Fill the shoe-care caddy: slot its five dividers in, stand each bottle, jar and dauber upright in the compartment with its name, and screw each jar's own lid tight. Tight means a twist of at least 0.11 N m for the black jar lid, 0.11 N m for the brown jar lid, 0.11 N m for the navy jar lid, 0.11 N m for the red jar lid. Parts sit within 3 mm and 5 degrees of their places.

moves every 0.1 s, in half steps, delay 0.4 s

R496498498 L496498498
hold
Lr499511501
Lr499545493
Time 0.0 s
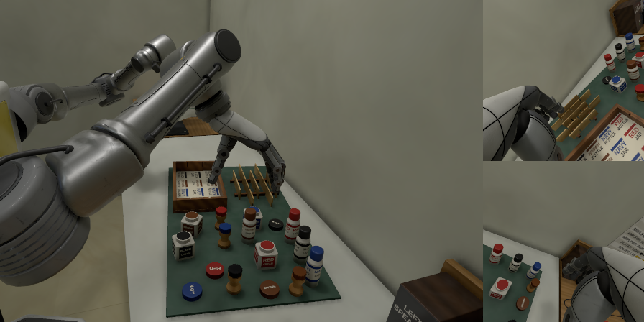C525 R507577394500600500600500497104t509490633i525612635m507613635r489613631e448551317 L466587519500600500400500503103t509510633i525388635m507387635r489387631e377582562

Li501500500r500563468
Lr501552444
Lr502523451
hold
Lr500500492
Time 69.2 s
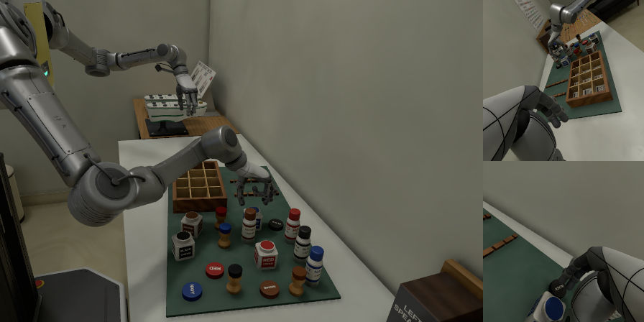C525 R520633463503600502598497520055t513515634i525586635m507586635r489544571e438587387 L448605592500600500436500577059t512487634i526411636m507411635r489456571e348568618

R497512497t500502500i500498500m500498500
R494524498t501505500i500495500m500495500
R494532498m500495500
R497532497t501505500i500495500m500495500
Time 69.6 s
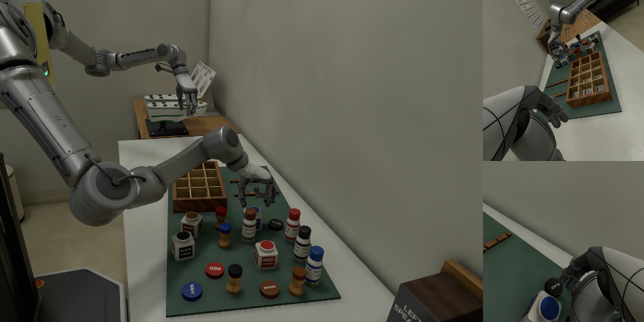C525 R521633462503600500598497518055t513515634i525586635m507586635r489544571e438587388 L448605592500600500436500577059t512487634i526411636m507411635r489456571e348568618

R497524497t501504500i500495500m500495500
R498512499t501504500i500495500m500495500
Rt501504500i500495500m500495500
Rt501504500i500495500m500499500
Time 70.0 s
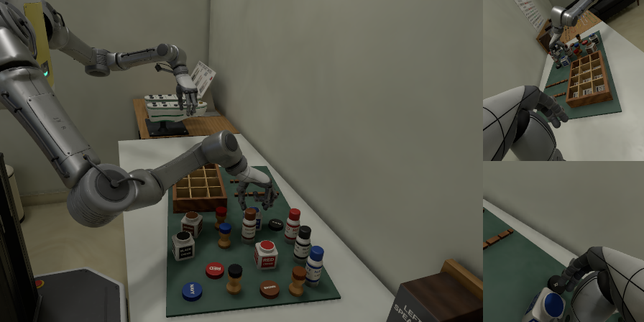C525 R520638462503600500598497518046t513519634i525582636m507581635r489544571e436589389 L448605592500600500436500577059t512487634i526411636m507411635r489456571e348568618

Rt501505500i500495500
Rt501505500i500499500
Rt500503499i500497499m500497499
Rt500508498i500495498m499494498r500500498
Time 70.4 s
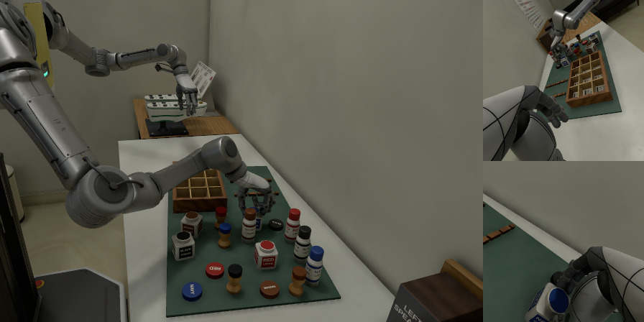C525 R520640462503600500598497518038t514523634i525575636m507577636r489544571e436590389 L448605592500600500436500577059t512487634i526411636m507411635r489456571e348568618

Rt501513497i499492498m499491497r500500497
Rt501515497i499492498r500500497
R497496497t501515497r500500497
R497494497t501515497r500500497
R498478499t501515497r500500497
R497458501t501515497r500501497
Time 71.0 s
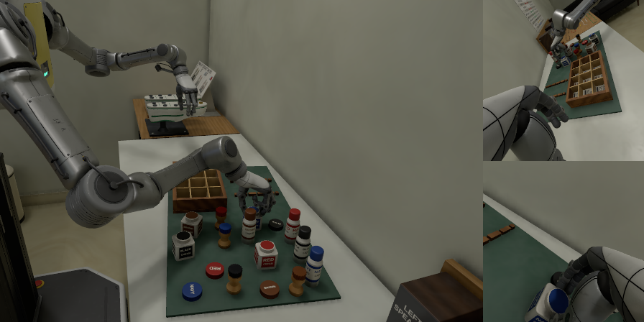C525 R520640462503600500598497518035t514524634i526574635m507577636r489544569e436590389 L448605592500600500436500577059t512487634i526411636m507411635r489456571e348568618

R488430509t501515497r500501497e520476492
R473414522t501514497r500501497
R452418540t501514497
R430436558t501514497r500501498
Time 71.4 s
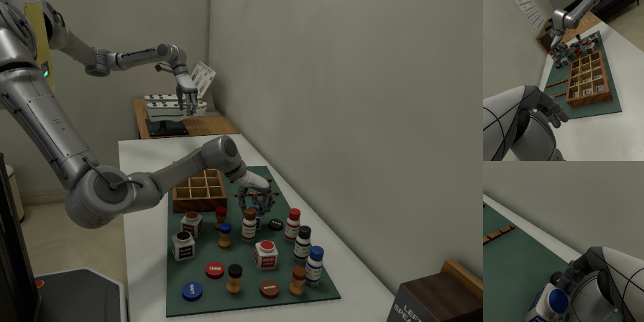C525 R520639462503600500598497518035t514524634i525574635m507577636r489544565e436590389 L448605592500600500436500577059t512487634i526411636m507411635r489456571e348568618

R418456570t501514497
R413472577t501514497r500502499e501522549
R410486578t501514497
R409494578t501514497
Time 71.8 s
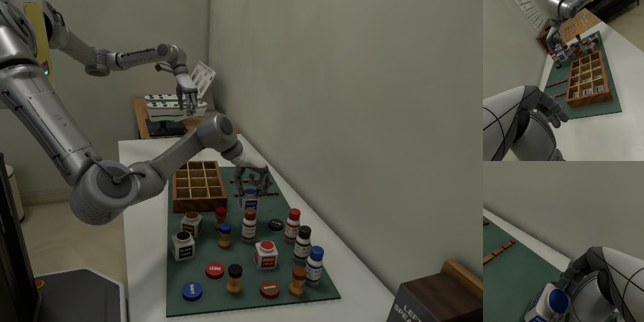C525 R513622468504600501598496518035t514524634i525574635m507577636r489545561e439587389 L448605592500600500436500577059t512487634i526411636m507411635r489456571e348567618

R408498580t501514497
R409502578t501514497e486528569
R412510575t500513497i499491498e483524566
R421520565t500514497e479524560
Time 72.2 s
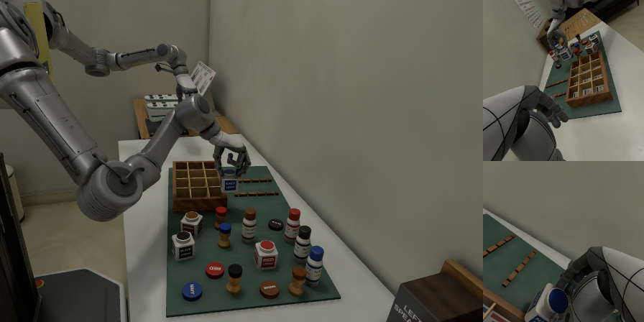C525 R496618484504600501598496518035t514524634i525574635m507577636r489547560e437593400 L448606593500600500436500577059t512487634i526411636m507411635r489456571e348568618

R448532543t500514497
R476536519t500514497
R492524504t500513497
Rt500513497
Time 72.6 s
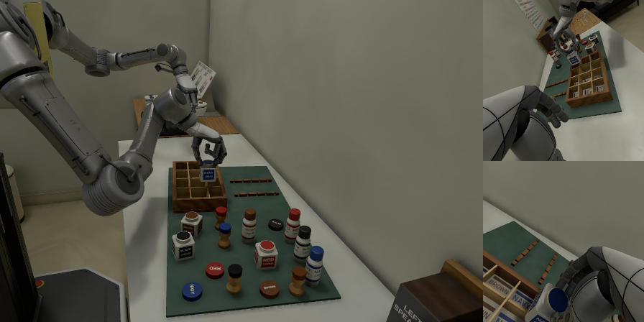C525 R480619498504600500598496518031t515526634i526574635m506572634r489547560e435597411 L448605593500600500436500577059t512487634i526411636m507411635r489456571e348567618

Rt500513497
R499498497t500513497m500497500
Rt500513497
R499500491505500498500t500513497
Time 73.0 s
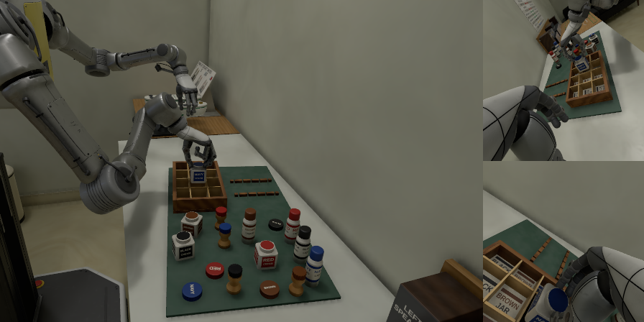C525 R473625504503600500598497518031t515526634i526574635m506572634r489547560e431601415 L448606593500600500436500577059t512487634i526411636m507411635r489456571e348567618

R498504487510502495500t500513497m500497499
R498518489t500513497
R498532495t500513497
R498542499t500513497
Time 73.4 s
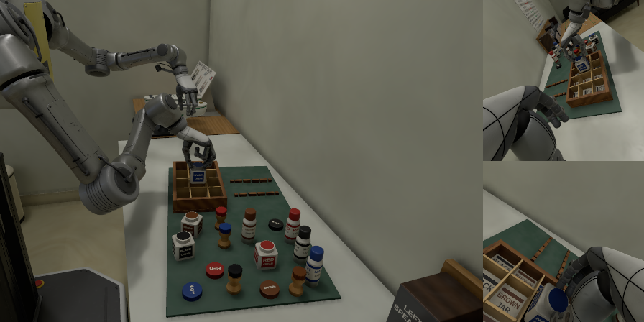C525 R473625504503600500598497518031t515526634i526574635m506572635r489547560e431601415 L448606593500600500436500577059t512487634i526411636m507411635r489456571e348568618

R498542499t500513497e492504493
R499534497t500513497
R499522496t500513497
Rt500513497
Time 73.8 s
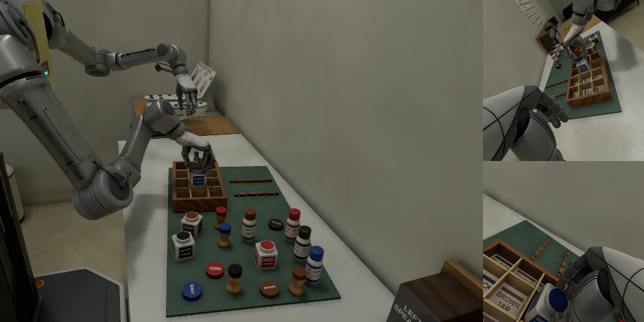C525 R473629503505600505598494517031t515526634i526574635m506572634r489547560e427602412 L448605592500600500436500577059t512487634i526411636m507411635r489456571e348567618

Rt500513497
Rt500513497i499490498
Rt500513497
R499500497t500510498i499493498m500498499
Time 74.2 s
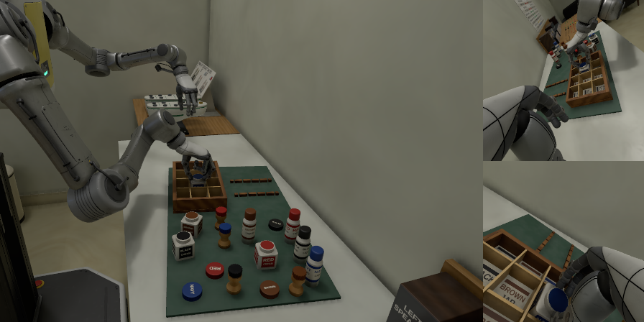C525 R473637503505600504598494517031t515526634i526574635m506571634r489547560e426603411 L448606593500600500436500577059t512487634i526411636m507411635r489456571e348567618

Rt500503500i499498500m500499500
R499500497t500499500i500501500m500501500
Ri500501500
R499502497t500499500m500501500
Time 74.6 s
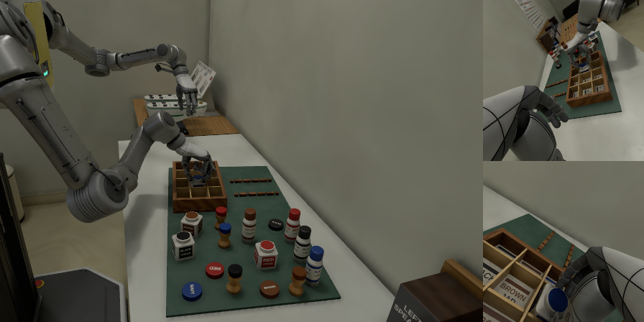C525 R473637503505600505598494517031t515526634i526574635m506571634r489547560e425603410 L448606593500600500436500577059t512487634i526411636m507411635r489456571e348567618

Rt500499500i500501500m500501500
Rt499497500i500503500m500503500
R499498497t499492500i499507500m500508501r500498503
R499494497t498487500i499509500m500512501r500497507
R499476497t498486500i499510500m500512501r500497507
R503458492t499494500i500506500r500499506
R516442474t500499500r500500504
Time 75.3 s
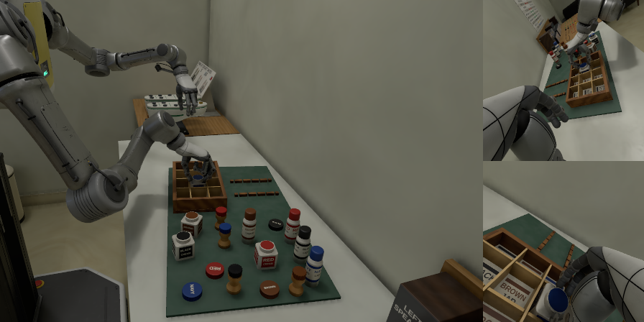C525 R473637503505600504598494517039t514522634i526579636m506576635r489546561e425603410 L448606593500600500436500577059t512487634i526411636m507411635r489456571e348568618

R533436450t500502500r500500503e530474464
R550446426t500502500e532468441
R558464415e525466430
R561478407r500500501e516468425
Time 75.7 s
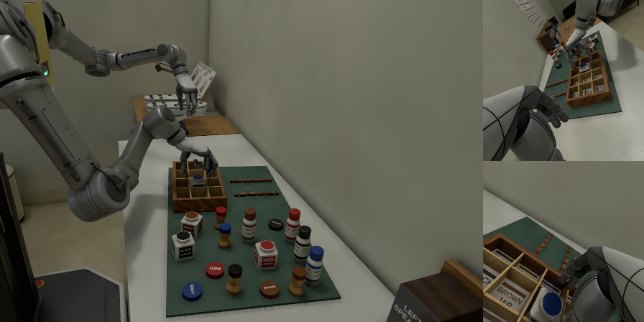C525 R474630501505600505598494517061t512511634i526588636m506588636r489544569e427602410 L448606593500600500436500577059t512487634i526411636m507411635r489456571e348567618

R561484407497500501500e512464426
R561490405e507462426
R561494407e504462429
R561498407498500499500e501462432
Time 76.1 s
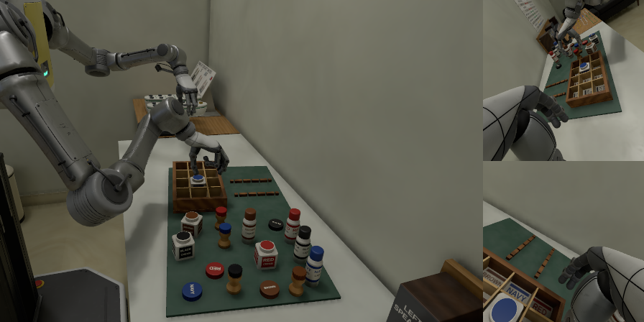C525 R485622485505600505598494517059t512513634i526588636m506588636r489544571e432596396 L448605592500600500436500577059t512487634i526411636m507411635r489456571e348568618

R563498408
R563498406497500501500
R561498407
R561500407498500499500
